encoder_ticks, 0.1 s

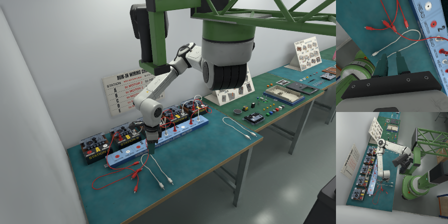R joints 27 85 -123 123 -119 61 36, 586 167 158, 5 12 -99, 94 -35 1, 26. Torso joints 536. Base. Camera -74 448 812, 73 -43 -53, -54 -84 -5
2351,3011,649,3451,692,2738,2462,26,536,0,0,2048

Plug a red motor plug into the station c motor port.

2328,3025,612,3426,704,2634,2253,26,536,0,0,2048
